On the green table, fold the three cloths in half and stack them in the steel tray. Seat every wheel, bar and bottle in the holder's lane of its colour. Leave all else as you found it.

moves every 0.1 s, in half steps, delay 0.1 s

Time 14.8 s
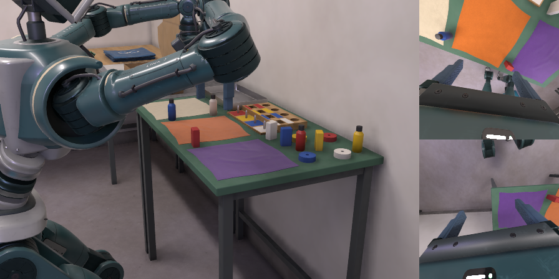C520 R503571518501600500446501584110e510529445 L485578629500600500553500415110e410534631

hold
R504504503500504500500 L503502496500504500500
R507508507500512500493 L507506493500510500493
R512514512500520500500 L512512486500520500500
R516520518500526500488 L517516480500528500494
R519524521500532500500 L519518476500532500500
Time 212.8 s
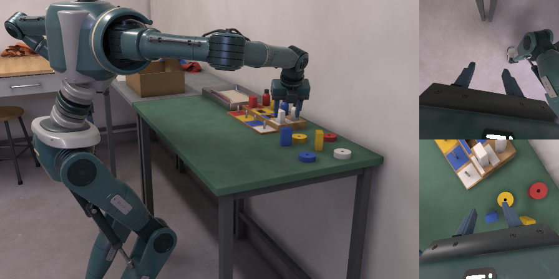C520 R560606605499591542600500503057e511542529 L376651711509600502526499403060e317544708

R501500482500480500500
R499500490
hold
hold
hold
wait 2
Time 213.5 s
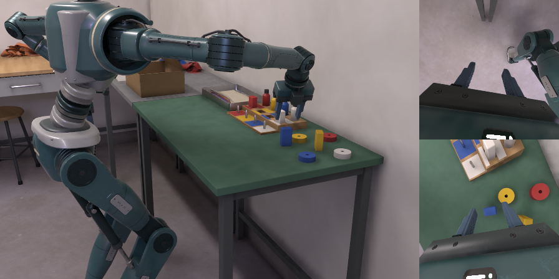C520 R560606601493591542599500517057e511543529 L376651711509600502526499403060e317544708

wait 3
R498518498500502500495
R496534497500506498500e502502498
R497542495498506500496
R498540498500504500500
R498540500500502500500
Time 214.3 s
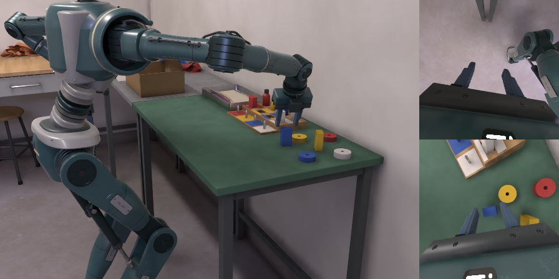C520 R560613600494591542599500514048e511543528 L376651711509600502526499403060e317545708

R500536500
R500526500
R500516500
hold
hold
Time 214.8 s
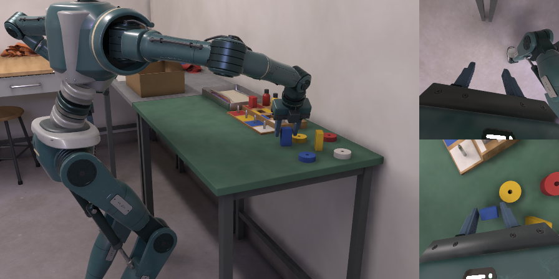C520 R559620600494591542599500513048e511546530 L376651711509600502526499403060e317545708

hold
hold
R500500498500500500495
hold
R500500500500500500495
hold
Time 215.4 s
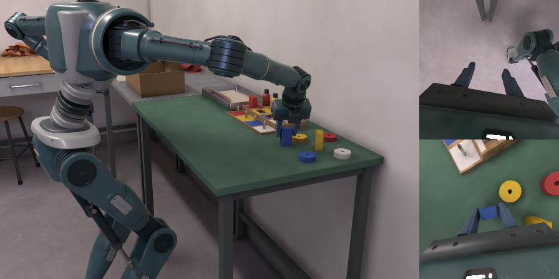C520 R560620600494591542599500513043e511546530 L376651711509600502526499403060e317545708

R500500500500500500495
hold
R500500500500500500495
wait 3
R500484500
R500464500
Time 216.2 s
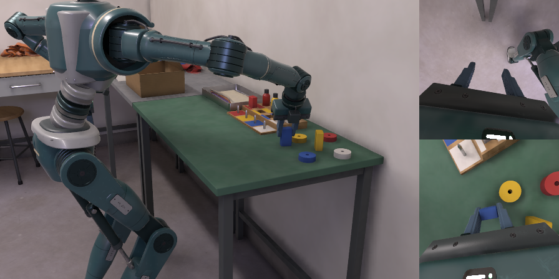C520 R559620600494591542599500513034e511546530 L376651711509600502526499403060e317545708

R502440500
R500430502500502500500
R496436514500508500500
R495452523500516500500
R491472535500524500500
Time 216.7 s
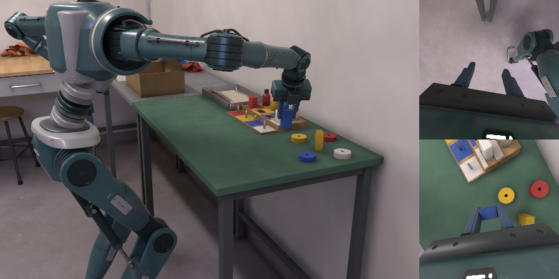C520 R559604602497591542600499509034e510542527 L376651711509600502526499403060e317545708

R490488543502530500500
R490496545502534500500
R492498545500536500500e510484518
R489498547500534500500e513486522
R489496547500534500500
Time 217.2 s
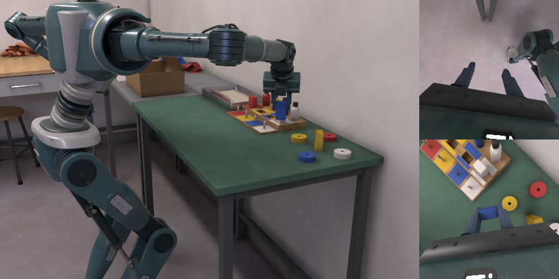C520 R557602614509591541598499479034e511540529 L376651711509600502526499403060e317545708

R490498545502534502500
R490498543502534500500
R488498545500534500500
R488496545500534500500
R490496543500536500500
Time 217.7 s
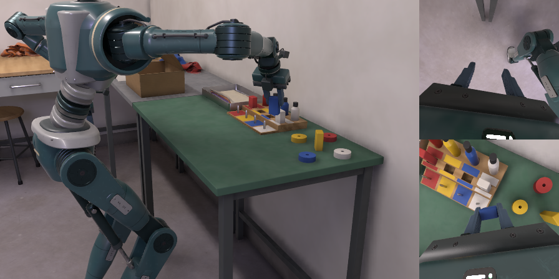C520 R554601626522590537587499450034e515538537 L376651711509600502526499403060e317544708

R490498545500536500500
R490498545500534502500
R490498545500534502500e515486553
R495500550500534500500e515488565
R502502557500534500500e514496573
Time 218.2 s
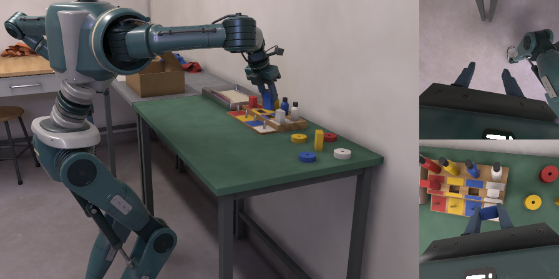C520 R552601638532591528566500425034e520535550 L376651711509600502526499403060e317544708

R511506564502534500500e512500587
R519510569502532500500
R521520564500528500500
R519532551500522500500
R512538528
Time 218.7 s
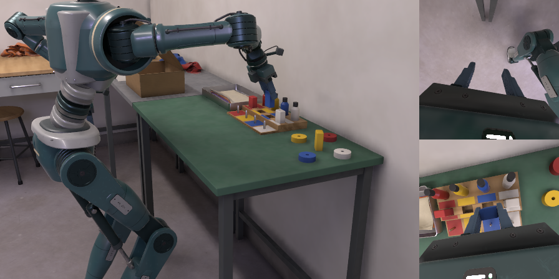C520 R555603653538591518544500410034e522536573 L376651711509600502526499403060e317545708

R507536509500504498500
R502522500
hold
hold
hold
hold
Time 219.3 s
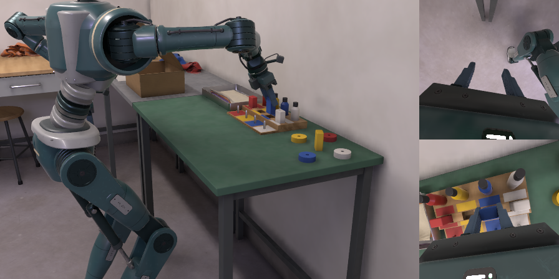C520 R557610657540590516538499408034e522540579 L376651711509600502526499403060e317545708

R500500500
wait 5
R498504500
R498506500
R498508500
R500508500
R500508500
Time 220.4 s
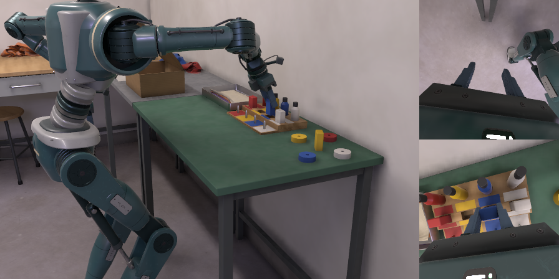C520 R557612657540590516539499408034e522540579 L376651711509600502526499403060e317545708

R500506500
R500506500
hold
R500502500
hold
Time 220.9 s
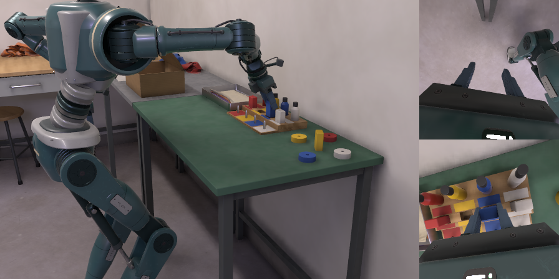C520 R557613657540590516539500408034e522541579 L376651711509600502526499403060e317545708

hold
R498508498
R498514498
R500516500
R500514500
R500512500
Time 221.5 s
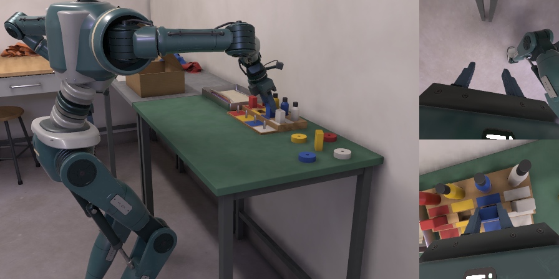C520 R557616657540590516539499408034e522542579 L376651711509600502526499403060e317545708

R500508500
R500506500
R500504500
hold
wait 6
R500502500502500502512
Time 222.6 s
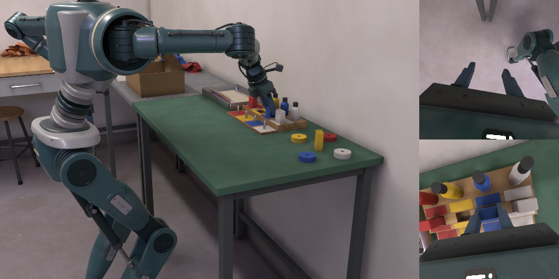C520 R557618657540590516539499408034e522544580 L376651711509600502526499403060e317545708

hold
R500500500500500500500
hold
hold
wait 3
R498482500
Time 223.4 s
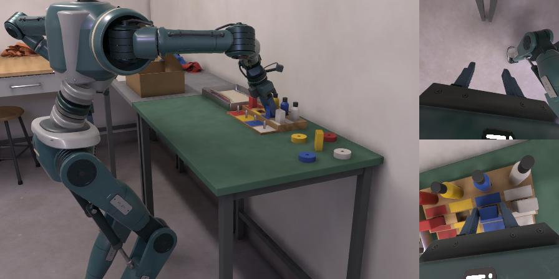C520 R557618657539591516539500408046e522544579 L376651711509600502526499403060e317545708

R494462497
R491440489
R495432479500502500503e500456470
R510450457500508500500e500466458
R528478433500514500500
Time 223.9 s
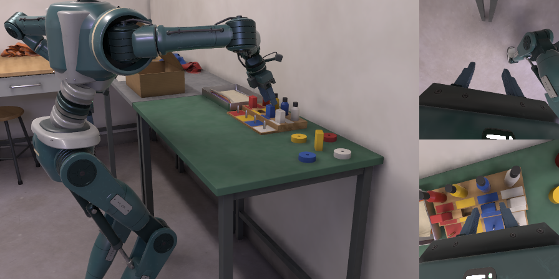C520 R555607655540590516538500408047e522537575 L376651711509600502526499403060e317545708

R537498420500518502500
R540502419500518502500
R539502421498516500500
R539502421498516500503
R540502419500518500500
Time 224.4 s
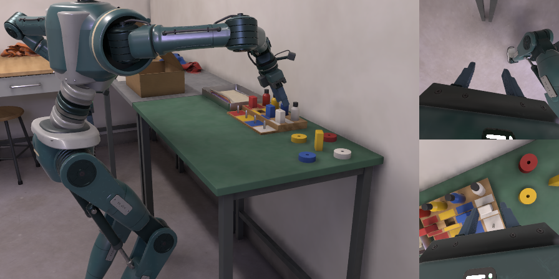C520 R564604635541591510524500403049e521536560 L376651711509600501526499403060e317545708

R540502417500518500500e489498448
R540502419500518500500e488494454
R539502421500516500500
R539502421500516500500
R537502420500518500504
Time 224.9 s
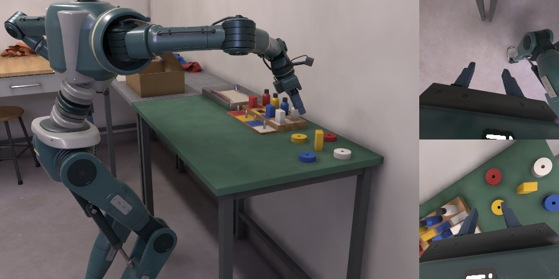C520 R575605613542591504508500400052e519536547 L376651711509600501526499403060e317545708

R537502420498518500500
R537502424498516500500
R531502438500512500500
R522502455500510500500
R511500477
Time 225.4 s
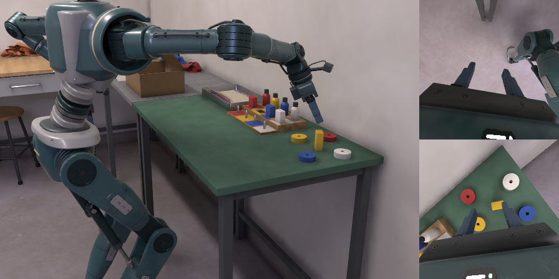C520 R584605593542591497493500400056e516538538 L376651711509600502526499403060e317545708

hold
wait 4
R500500500
hold
hold
R500516498500500500495
